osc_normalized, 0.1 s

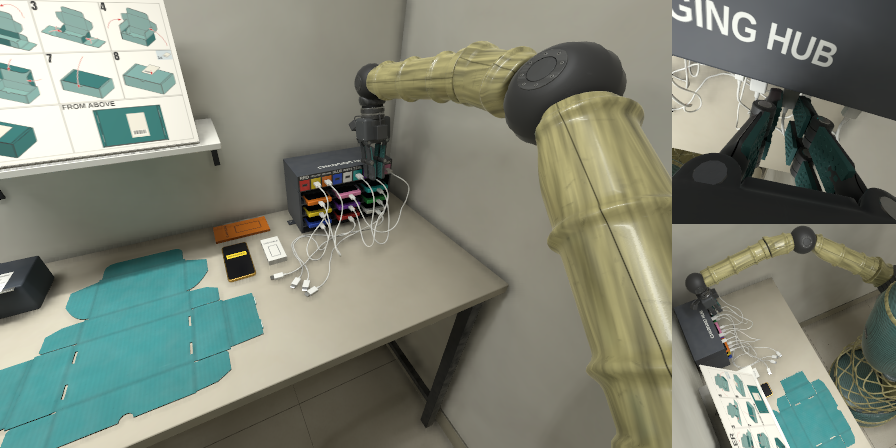R 928 -79 180, -17 -8 -98, 44 -90 0, 15. Base. Camera 139 3 531, 83 3 -56, 3 -100 0

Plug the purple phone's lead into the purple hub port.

[0.014, 0.007, -0.002, 0.000, 0.000, 0.000, 1.00, 0.000, 0.000, 0.000]
